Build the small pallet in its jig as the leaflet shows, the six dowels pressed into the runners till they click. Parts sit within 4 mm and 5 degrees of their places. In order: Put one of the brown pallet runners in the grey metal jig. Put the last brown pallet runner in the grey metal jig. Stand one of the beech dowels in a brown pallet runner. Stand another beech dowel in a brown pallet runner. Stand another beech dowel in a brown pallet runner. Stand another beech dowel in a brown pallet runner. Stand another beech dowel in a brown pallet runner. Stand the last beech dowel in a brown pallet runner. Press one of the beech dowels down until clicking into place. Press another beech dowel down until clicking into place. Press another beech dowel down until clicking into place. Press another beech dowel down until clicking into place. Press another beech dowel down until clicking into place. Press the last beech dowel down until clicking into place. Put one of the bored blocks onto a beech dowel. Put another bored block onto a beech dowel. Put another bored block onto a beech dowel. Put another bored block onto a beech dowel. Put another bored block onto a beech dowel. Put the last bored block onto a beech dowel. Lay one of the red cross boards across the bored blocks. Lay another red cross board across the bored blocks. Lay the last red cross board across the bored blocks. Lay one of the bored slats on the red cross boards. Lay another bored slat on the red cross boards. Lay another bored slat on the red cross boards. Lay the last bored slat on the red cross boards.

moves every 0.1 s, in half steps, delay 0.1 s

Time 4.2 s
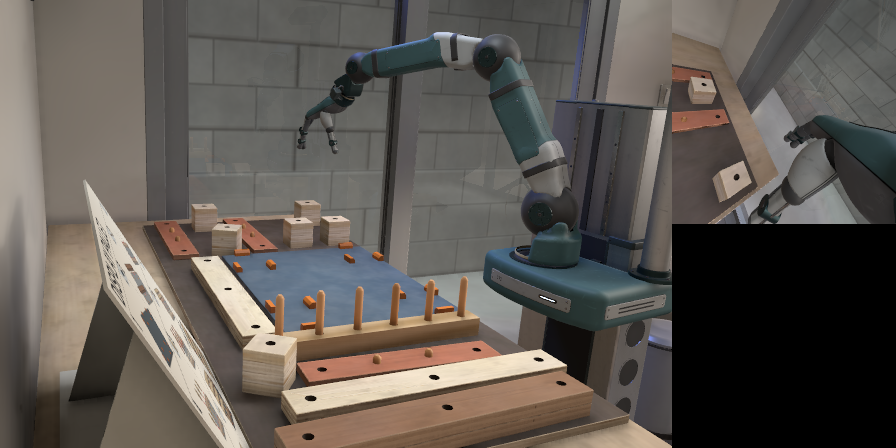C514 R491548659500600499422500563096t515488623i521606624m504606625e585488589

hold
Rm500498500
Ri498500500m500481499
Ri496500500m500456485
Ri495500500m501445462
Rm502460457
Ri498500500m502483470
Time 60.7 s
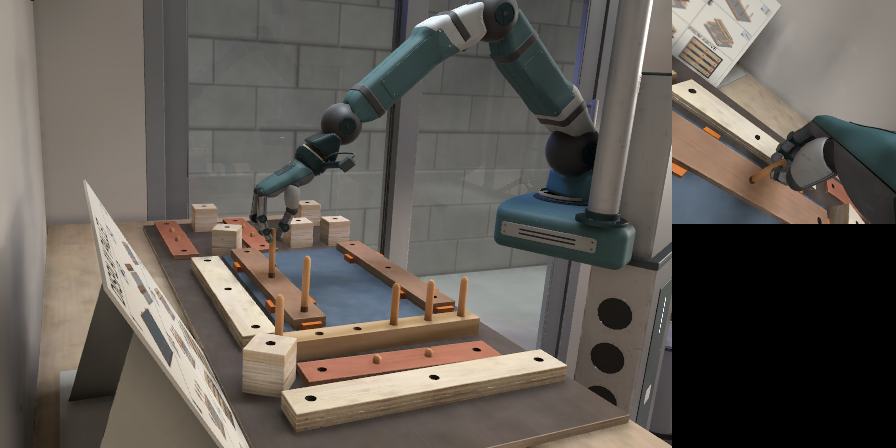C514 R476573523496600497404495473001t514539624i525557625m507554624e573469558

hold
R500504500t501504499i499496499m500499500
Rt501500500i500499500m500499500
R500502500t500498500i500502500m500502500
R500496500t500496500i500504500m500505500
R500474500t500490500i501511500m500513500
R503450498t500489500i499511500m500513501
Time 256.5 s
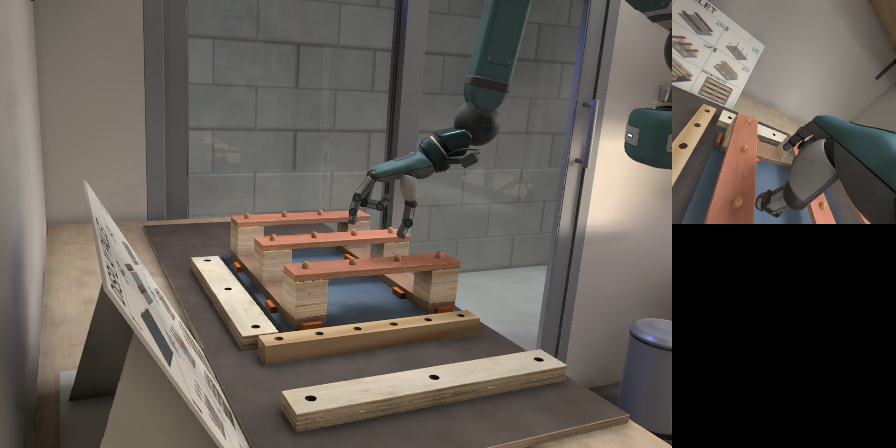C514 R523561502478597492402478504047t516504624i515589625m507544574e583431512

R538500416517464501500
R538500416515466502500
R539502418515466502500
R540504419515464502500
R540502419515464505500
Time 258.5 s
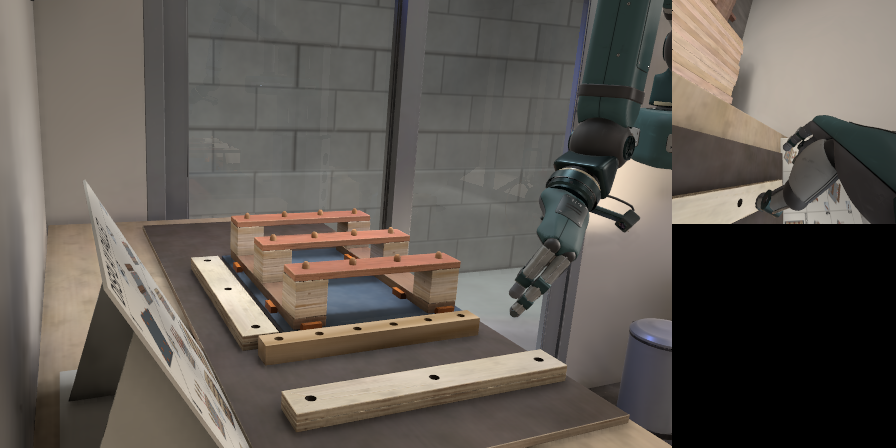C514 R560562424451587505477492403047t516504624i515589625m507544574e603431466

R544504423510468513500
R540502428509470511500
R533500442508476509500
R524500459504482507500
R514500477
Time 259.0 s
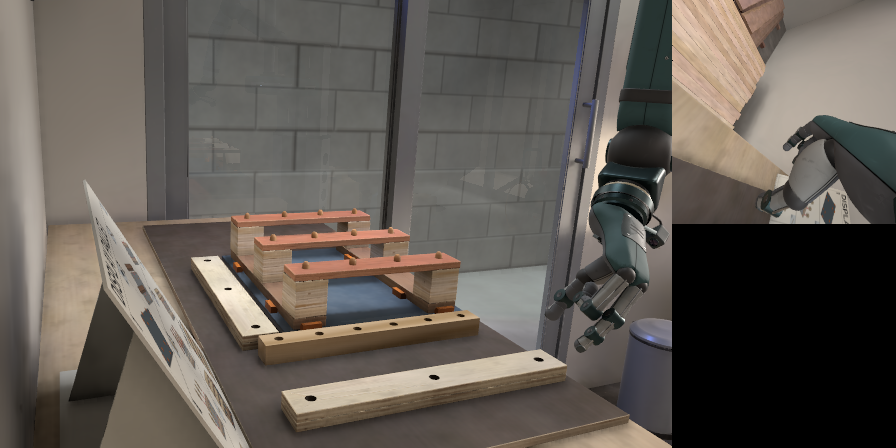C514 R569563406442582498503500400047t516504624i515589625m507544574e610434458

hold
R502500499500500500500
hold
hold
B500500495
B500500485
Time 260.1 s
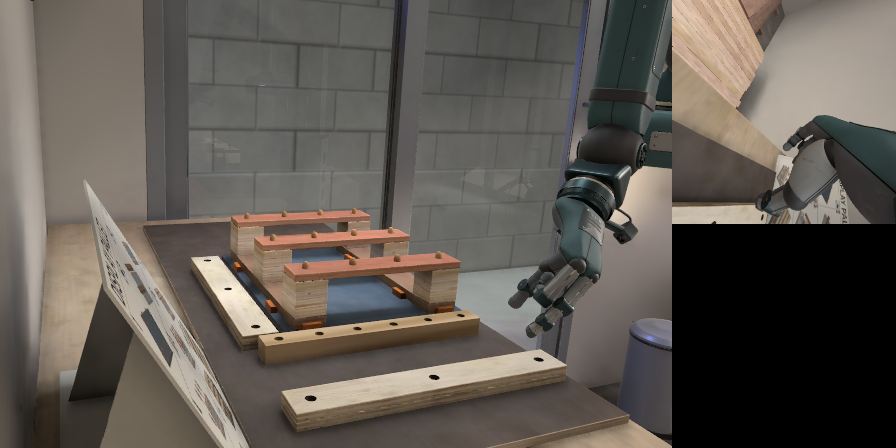C514 R557563418442581505492500400047t516504624i515589625m507544574e605434463

B500500426
B500500421
B500500418
R501500502 B500500418
B500500418
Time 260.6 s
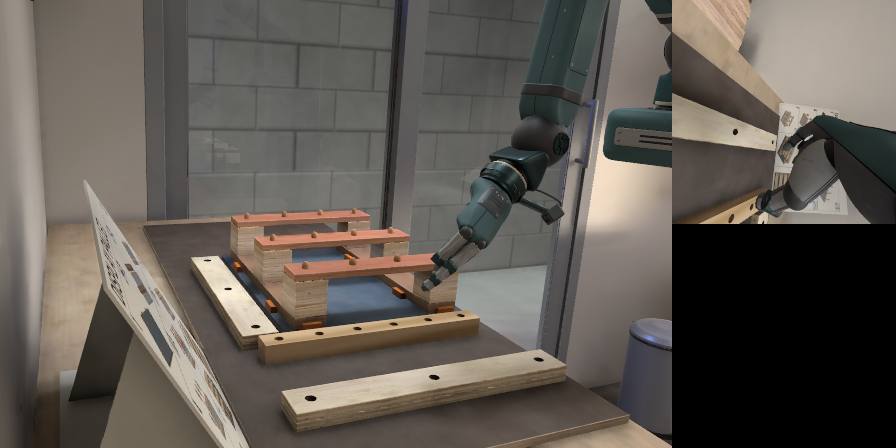C514 R536563451445581520465500406047t516504624i515589625m507544574e595434481

B500500420
B500500424
R500500500 B500500431
B500500438
B500500446
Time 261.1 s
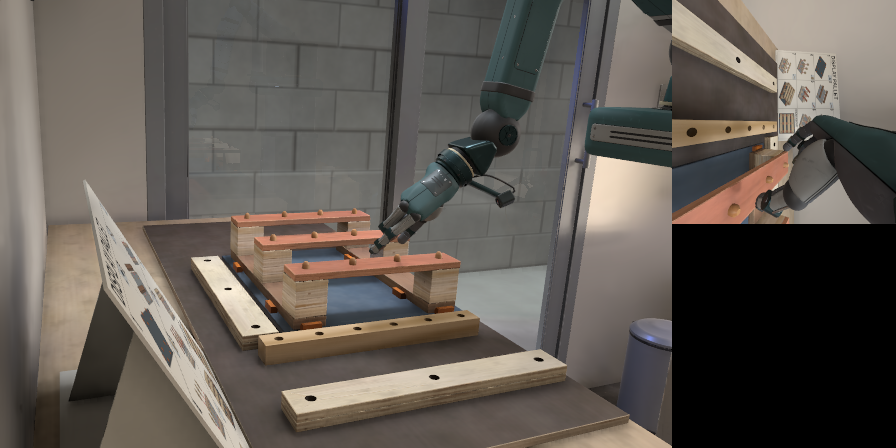C514 R525563488453581534441500419047t516504624i515589625m507544574e590434501

B500500456
R500500500 B500500467
R501500497 B500500479
B500500490
B505500498
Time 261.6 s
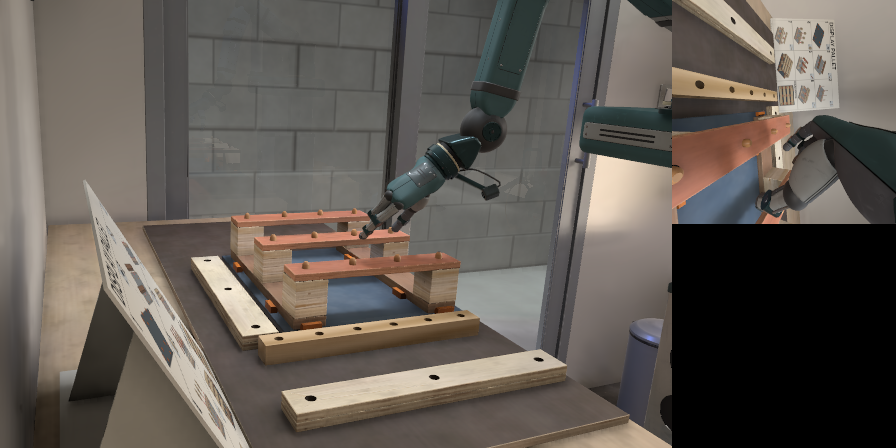C514 R524563506457581540432500427047t516504624i515589625m507544574e590434512

B513500501
R499500503 B524500501
B534500500
B543500499
B551500499
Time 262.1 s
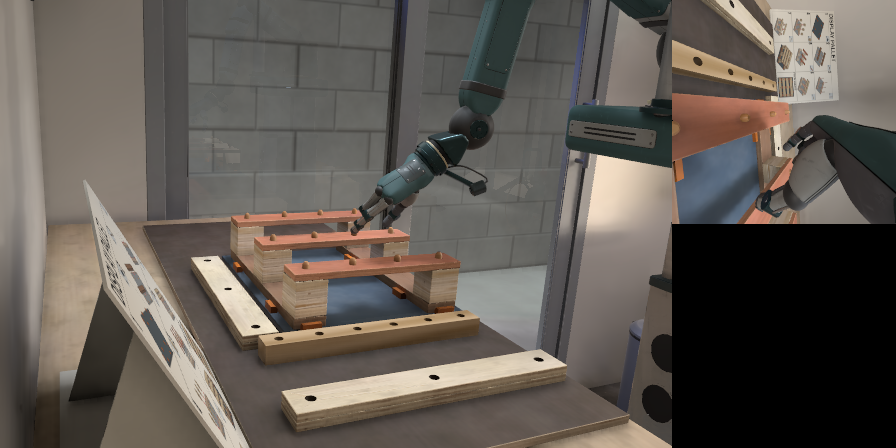C514 R519563516457581540431500427047t516504624i515589625m507544574e586434521

B559500499
B565500500
B569500499
B571500499
B571500499
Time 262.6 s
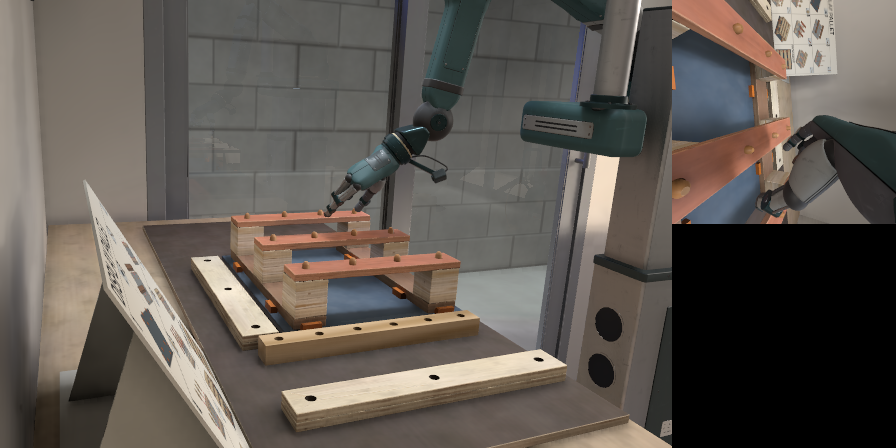C514 R507563546457581540431500427047t516504624i515589625m507544574e574434549

B571500499
B568500499
B565500499
B559500499
B552500499
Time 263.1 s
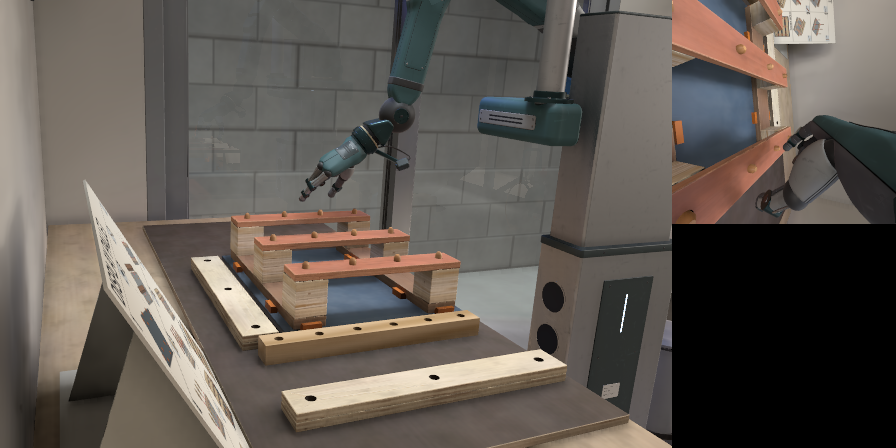C514 R494563579458581540431500428047t516504624i515589625m507544574e561434582

B543500500
B535500500
B524500500
B514500499
B505500502
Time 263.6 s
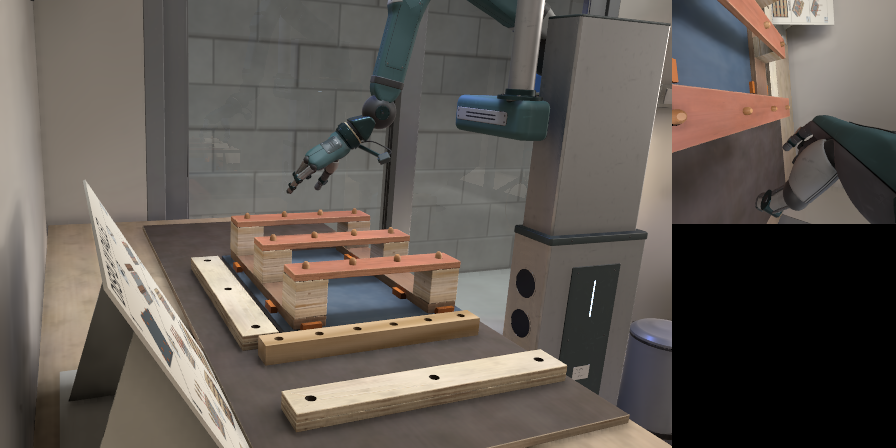C514 R486563597458581540431500428047t516504624i515589625m507544574e553434602

B500500510
B499500522
R501498497 B500500534
B500500546
B500500556
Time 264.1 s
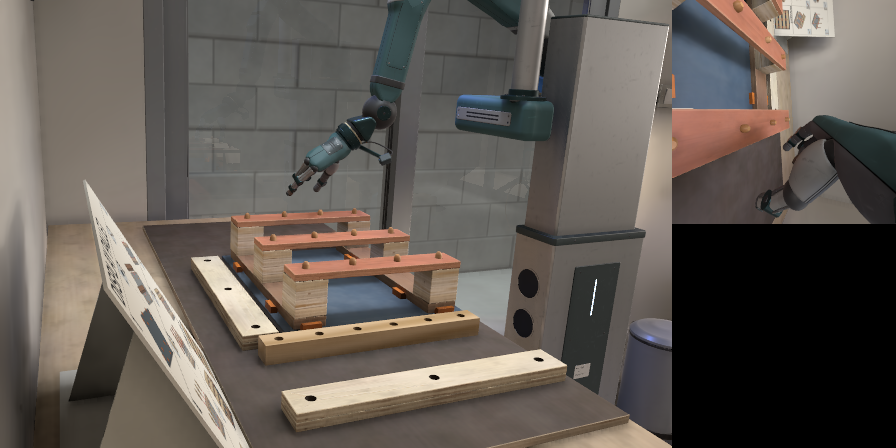C514 R487563587455581537436500423047t516504624i515589625m507544574e552434599

B500500565
R502500499 B500500571
B500500577
R502500499 B500500581
B500500582
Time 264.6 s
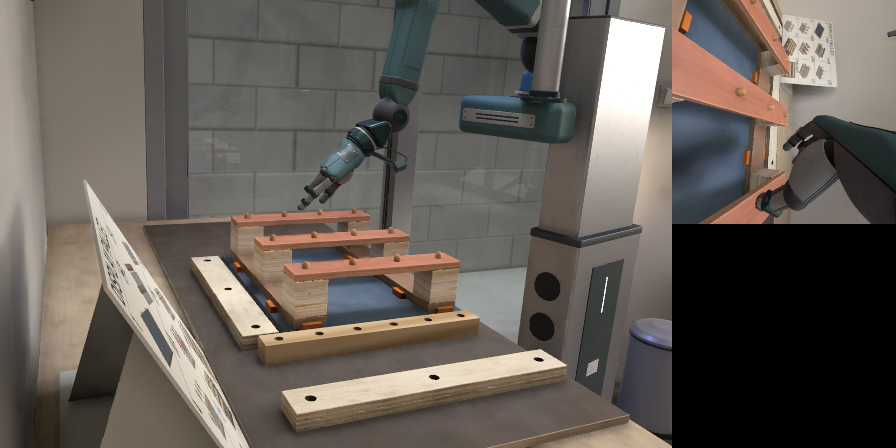C514 R494563553447581525457500410047t516504624i515589625m507544574e555434581

B500500582
R500500500 B500500579
B500500574
B500500568
B500500560
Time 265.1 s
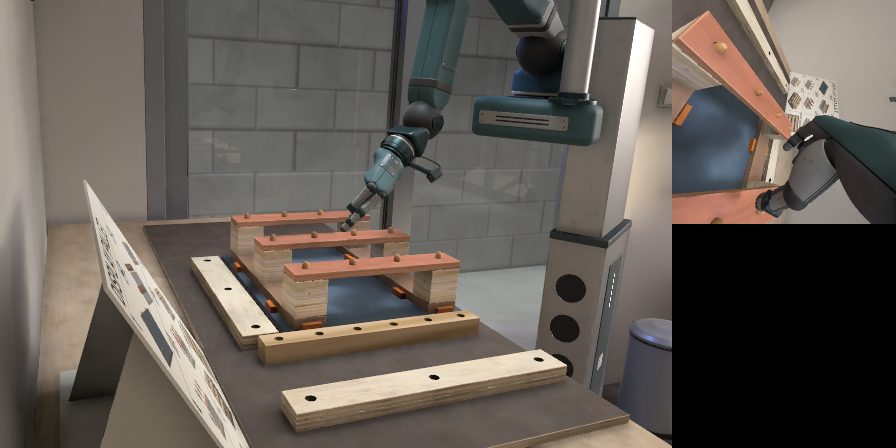C514 R513563517442581509484500401047t516504624i515589625m507544574e563434561

B500500551
B500500540
R498500501 B500500528
B500500516
R499500503
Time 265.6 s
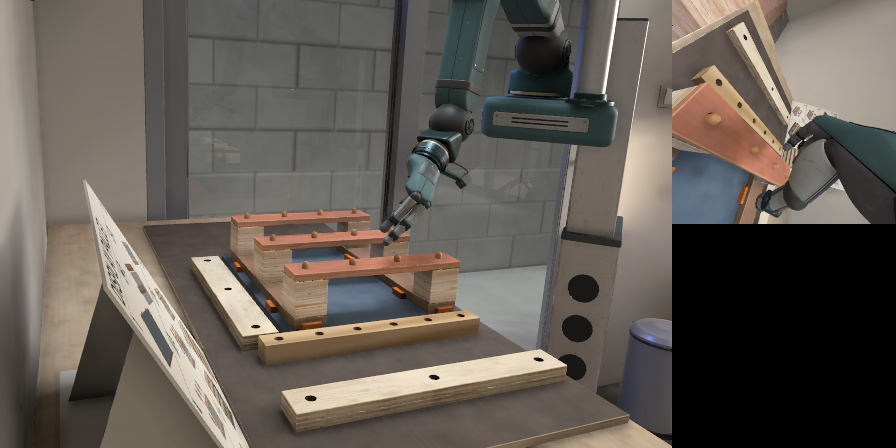C514 R526563501441581500499500400047t516504624i515589625m507544574e570434550

hold
hold
R500498500
hold
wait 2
R506498475500496500500
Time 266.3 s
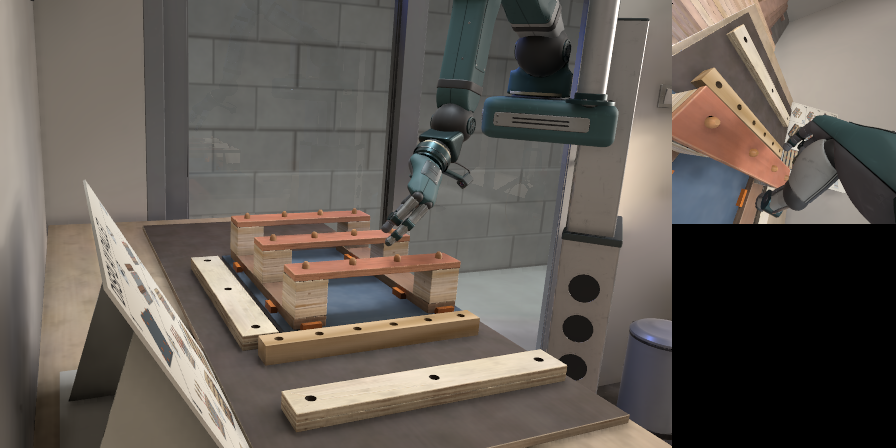C514 R527563500441581500500500400047t516504624i515589625m507544574e571434550

R510498447500492500500
R515500421500488500500
R519502404499486503500
R522504398499484503500
R522506398498486501500
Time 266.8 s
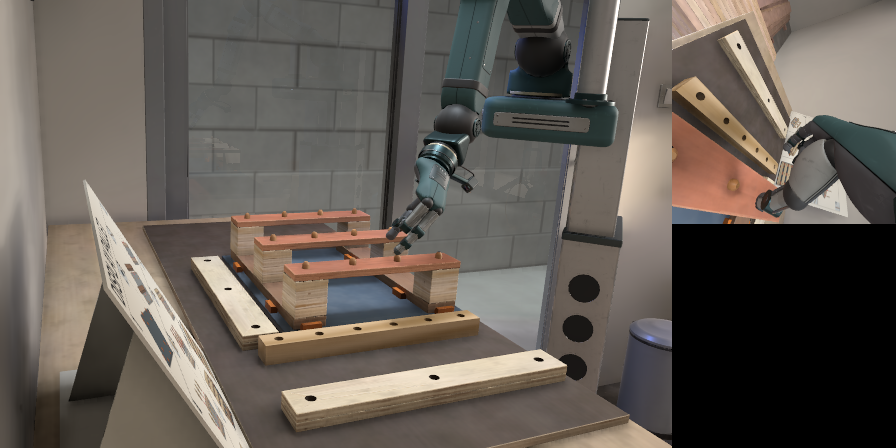C514 R529563486441581496507500400047t516504624i515589625m507544574e574437545

R523520399500486500500
R523536404500488500500
R522546406498488501500
R521548408498488501500
R522548409498490501500
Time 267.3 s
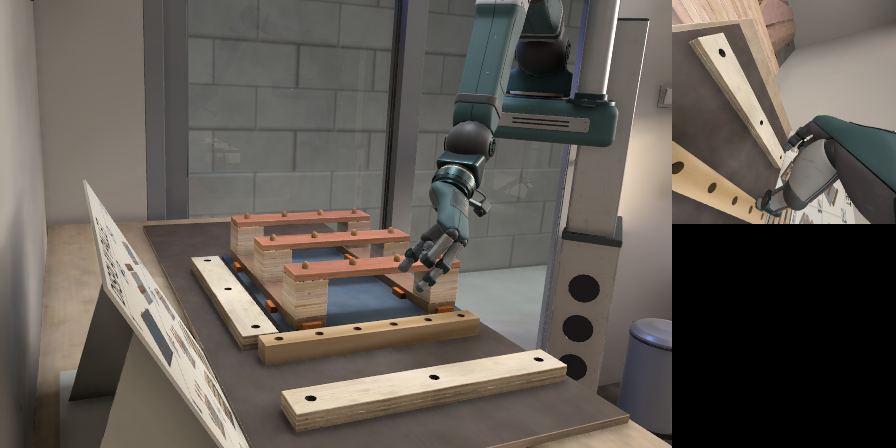C514 R533570460441580489519500402047t516504624i515589625m507544574e577451535

R522548409498490501500
R522546414498490501500
R519542420498492501500
R516532438498494501500
R512524458498496501500
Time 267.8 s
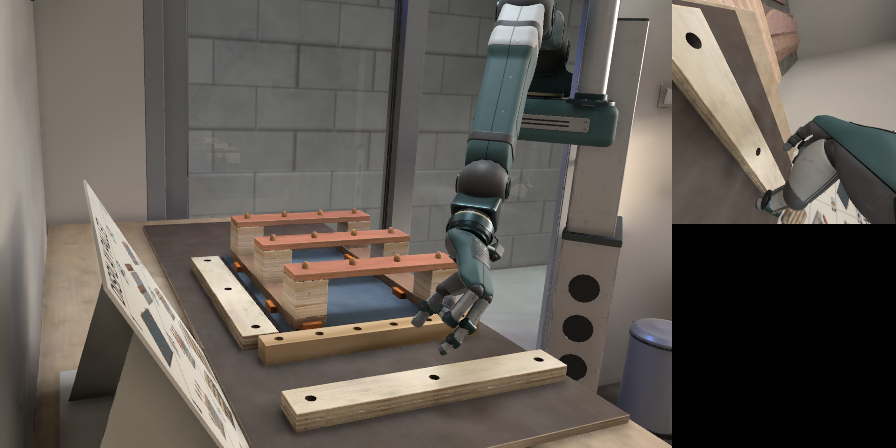C514 R537582437442580484527501404047t516504624i515589625m507544574e581473528

R509512476
R505504490498498501500
hold
hold
R501512509
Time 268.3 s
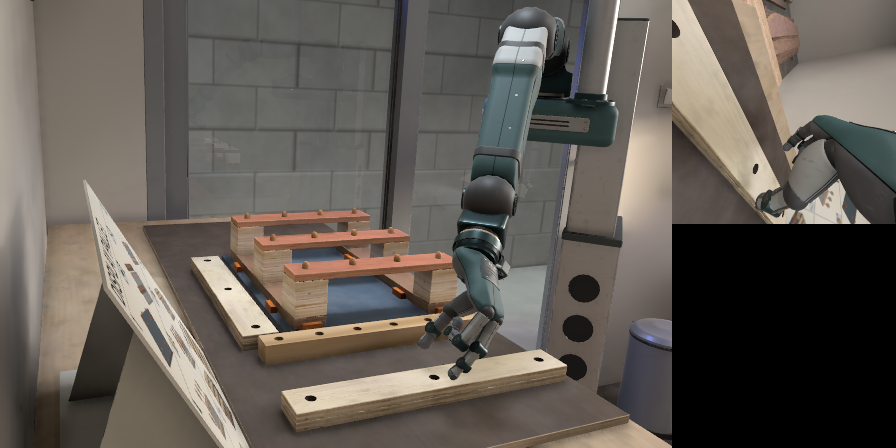C514 R539585431442579482529500404047t516504624i515589625m507544574e582480527

R499524514
R498532513500502500500
R498530508
R499528503
R501522502
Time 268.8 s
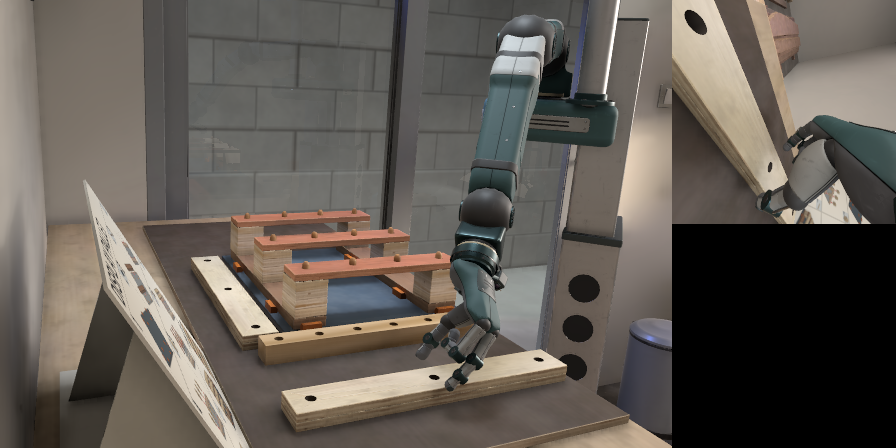C514 R539590434442579483528500404047t516504624i515589625m507544574e582484527

R500512500
hold
hold
hold
Rt499505500i500496500
hold
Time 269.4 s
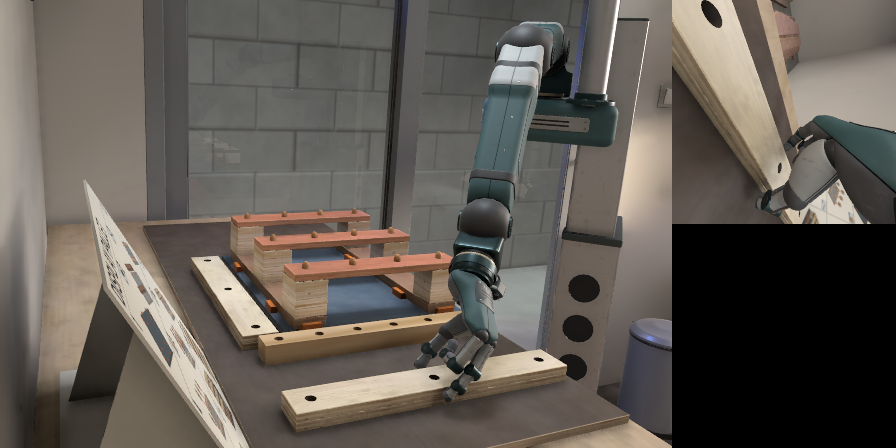C514 R539594434442579483528500404047t516504624i515589625m507544574e582487527

Ri500496500
Rt500504500i500496500
Rt500504500i500495500
Rt500504500i500495500
Rt500504500i500495500
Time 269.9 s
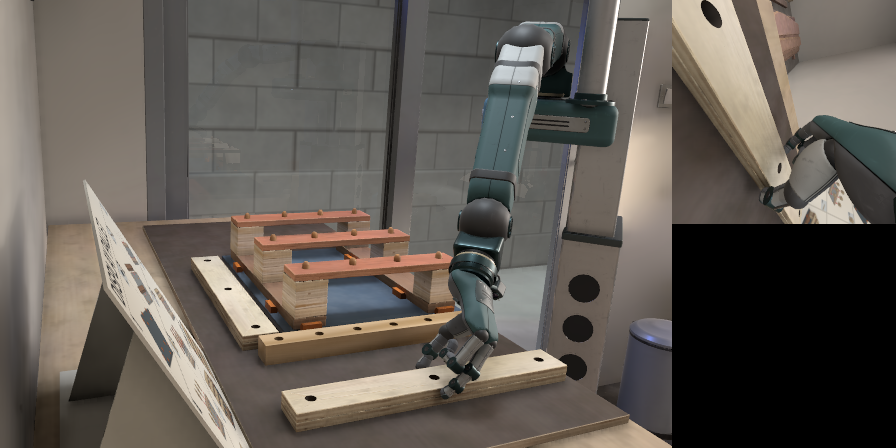C514 R539594434442579483528500404036t515511624i515582625m507544574e582487527

R501500502t500503500i501500500
Rt501500500i500498500
Rt501505500i501493500m500500499
Rt501510499i501487499m500500497
Rt501512498i501487498
R501486502t501514498i501486498m500500497
R499462503i501486498m500500497
R495436515498504497500m500500497
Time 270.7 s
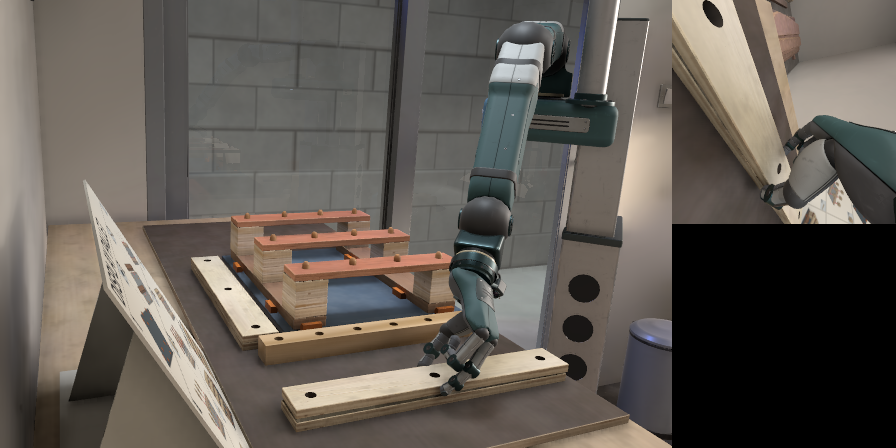C514 R539592434442579483528500404033t516513624i515579625m507544571e582486527

R487418541498512492500m500500497
R482414563499518487500
R477414577499522484500m500500497
R475418581498524482500
R474418584498526482500m500500497
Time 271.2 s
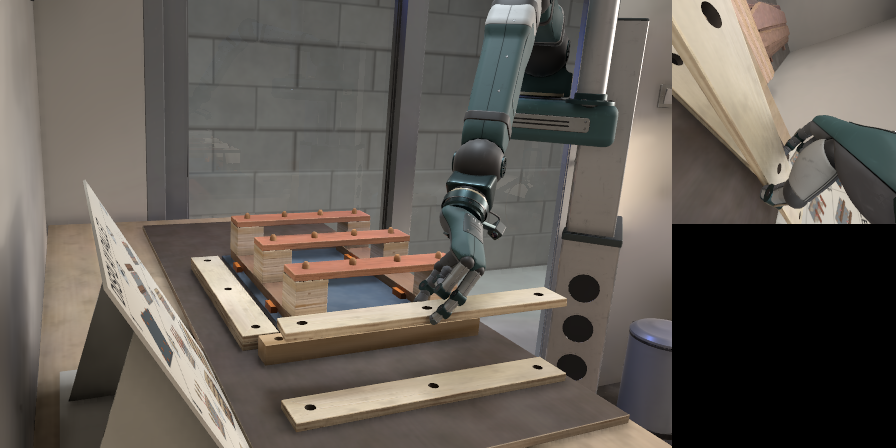C514 R536572447447584488516496401033t516513624i515579625m507544566e580461531

R472420585498526482500
R472420585498526482500
R472424588497528483500m500501498
R470430593496530482500
R468440597496532482500
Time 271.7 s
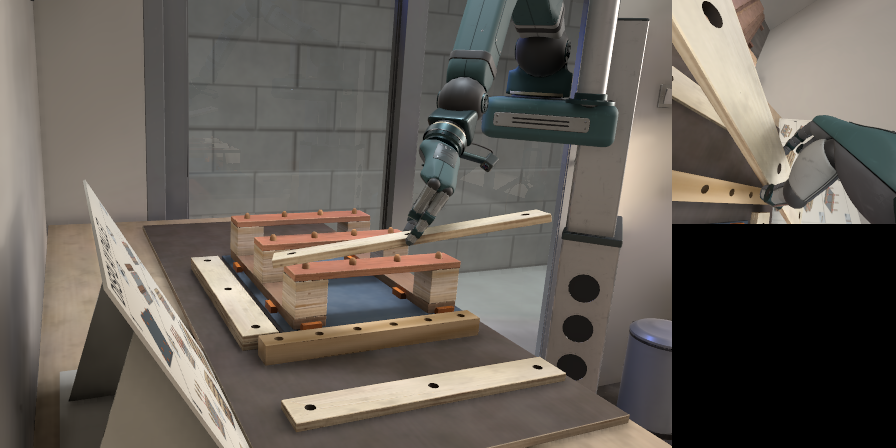C514 R531552469459591496491492401033t516513624i515579625m507545563e578436543

R467450600496534482500
R467460600496536482500
R469464599496536482500
R468464597496536482500
R468466597494536483500
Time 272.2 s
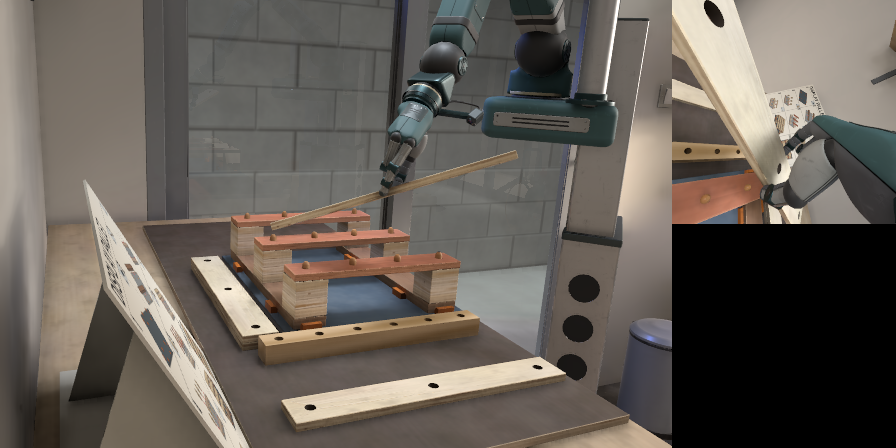C514 R524541493474597501461491408033t516513624i515579625m507545562e577421559

R470472596495536484500
R471476595495536484500
R470476593493536485500
R471476591492536486500
R471478591492536486500
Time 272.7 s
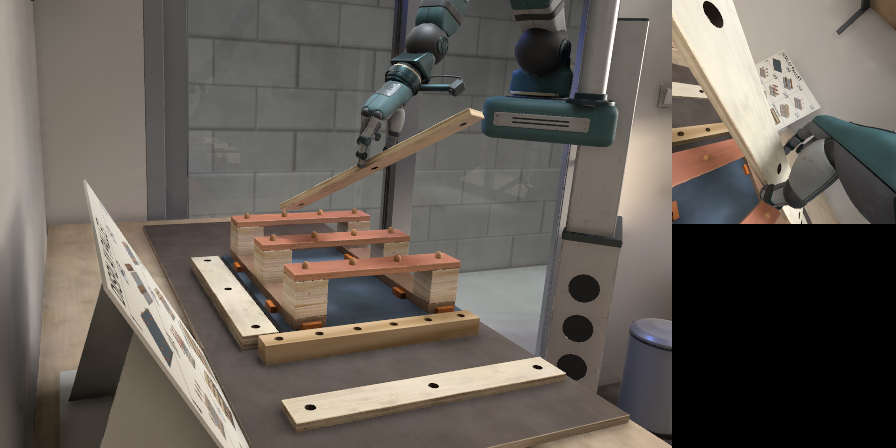C514 R518534517488599501433492426033t516513624i515579625m507545562e578412572

R473478589493536485500
R473478589493536488500
R474478588493536488500
R475482586493536488500
R476484583491536489500
